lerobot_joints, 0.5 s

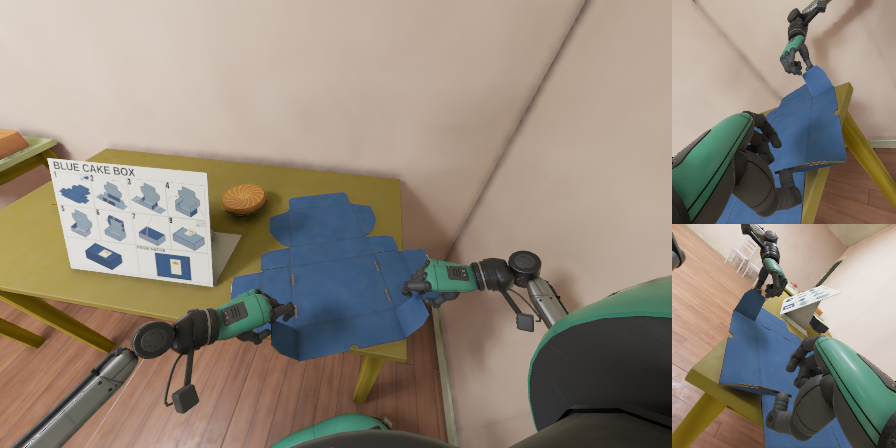R joints -22 25 28 108 93 -83 -83, 311 -297 68, 18 37 -91, 39 83 41, 17, tips 18 26 102, 17 73 108, 6 44 74, -10 40 66, -21 39 60. L joints 10 43 -39 114 82 -42 -54, 343 15 69, 9 -40 -91, -20 89 -41, 17, tips 18 -26 103, 17 -73 107, 6 -44 75, -10 -40 66, -22 -39 59. Torso joints 314. Base. Head -18 42. Camera 103 -26 592, 67 -23 -70, -31 -95 2
{"right_j1.pos": -22.3, "right_j2.pos": 25.2, "right_j3.pos": 27.5, "right_j4.pos": 107.7, "right_j5.pos": 93.3, "right_j6.pos": -83.1, "right_j7.pos": -82.9, "right_grip.pos": 18, "right_thumb_x.pos": 18.2, "right_thumb_y.pos": 26.1, "right_thumb_z.pos": 102.2, "right_index_x.pos": 16.9, "right_index_y.pos": 72.9, "right_index_z.pos": 107.5, "right_middle_x.pos": 6.0, "right_middle_y.pos": 43.5, "right_middle_z.pos": 74.3, "right_ring_x.pos": -10.0, "right_ring_y.pos": 40.1, "right_ring_z.pos": 66.2, "right_little_x.pos": -21.3, "right_little_y.pos": 39.4, "right_little_z.pos": 59.6, "left_j1.pos": 10.0, "left_j2.pos": 42.9, "left_j3.pos": -39.4, "left_j4.pos": 114.0, "left_j5.pos": 81.9, "left_j6.pos": -42.2, "left_j7.pos": -54.1, "left_grip.pos": 18, "left_thumb_x.pos": 17.8, "left_thumb_y.pos": -26.0, "left_thumb_z.pos": 102.5, "left_index_x.pos": 16.6, "left_index_y.pos": -72.9, "left_index_z.pos": 107.3, "left_middle_x.pos": 6.1, "left_middle_y.pos": -43.5, "left_middle_z.pos": 74.8, "left_ring_x.pos": -9.9, "left_ring_y.pos": -40.0, "left_ring_z.pos": 65.8, "left_little_x.pos": -21.7, "left_little_y.pos": -38.9, "left_little_z.pos": 59.2, "t1.pos": 313.5, "forward.pos": 0.0, "left.pos": 0.0, "turn_left.pos": 0.0, "pan.pos": -17.9, "tilt.pos": 41.7}

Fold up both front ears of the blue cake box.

{"right_j1.pos": -29.1, "right_j2.pos": 12.7, "right_j3.pos": 20.2, "right_j4.pos": 125.6, "right_j5.pos": 69.1, "right_j6.pos": -65.0, "right_j7.pos": -61.4, "right_grip.pos": 23, "right_thumb_x.pos": 17.2, "right_thumb_y.pos": 20.7, "right_thumb_z.pos": 107.2, "right_index_x.pos": 16.9, "right_index_y.pos": 73.0, "right_index_z.pos": 107.6, "right_middle_x.pos": 6.1, "right_middle_y.pos": 43.6, "right_middle_z.pos": 74.0, "right_ring_x.pos": -10.0, "right_ring_y.pos": 40.1, "right_ring_z.pos": 66.3, "right_little_x.pos": -21.1, "right_little_y.pos": 39.4, "right_little_z.pos": 59.8, "left_j1.pos": 2.1, "left_j2.pos": 24.8, "left_j3.pos": -41.1, "left_j4.pos": 119.6, "left_j5.pos": 30.3, "left_j6.pos": -45.5, "left_j7.pos": -14.4, "left_grip.pos": 22, "left_thumb_x.pos": 16.3, "left_thumb_y.pos": -21.8, "left_thumb_z.pos": 107.0, "left_index_x.pos": 16.7, "left_index_y.pos": -73.0, "left_index_z.pos": 107.2, "left_middle_x.pos": 5.8, "left_middle_y.pos": -43.1, "left_middle_z.pos": 74.4, "left_ring_x.pos": -9.9, "left_ring_y.pos": -40.0, "left_ring_z.pos": 65.7, "left_little_x.pos": -20.8, "left_little_y.pos": -39.1, "left_little_z.pos": 60.0, "t1.pos": 312.2, "forward.pos": 0.2, "left.pos": 0.0, "turn_left.pos": 0.0, "pan.pos": -17.9, "tilt.pos": 41.7}
